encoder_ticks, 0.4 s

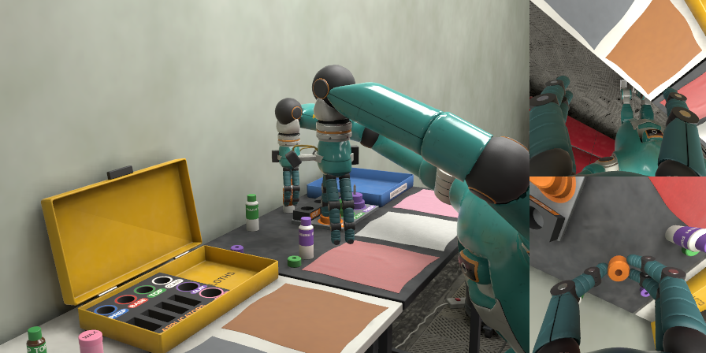R joints 120 94 -66 95 -75 105 122, 507 -384 121, 1 0 -100, 0 100 0, 25, tips 0 -21 145, 12 20 146, -12 21 147. L joints 159 72 -93 86 -58 108 -40, 502 208 247, 0 0 -100, 0 -100 0, 126, tips 0 75 145, 12 -74 147, -12 -74 147. Torso joints 304. Base. Camera 708 1255 597, -8 -97 -24, -100 9 -3
3416,3123,1295,3133,1196,3242,3434,25,0,-21,145,12,20,146,-12,21,147,3855,2862,993,3029,1391,3271,1596,126,0,75,145,12,-74,147,-12,-74,147,304,0,0,2048

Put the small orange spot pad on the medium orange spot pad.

3380,3285,1312,3226,1242,3233,3371,24,0,-21,144,12,21,146,-12,20,146,3855,2861,993,3029,1391,3271,1597,126,0,75,145,12,-74,147,-12,-74,147,304,0,0,2048
